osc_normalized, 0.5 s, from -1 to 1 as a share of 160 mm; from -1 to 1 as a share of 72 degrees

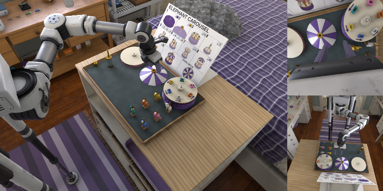R 795 58 142, 27 -6 -96, 10 -99 9, 50. Base. Camera 364 -550 858, 32 53 -79, 86 -51 0

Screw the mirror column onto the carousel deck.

[-0.347, 0.653, 0.087, -0.025, 0.105, 0.235, 0.01, 0.000, 0.000, 0.000]
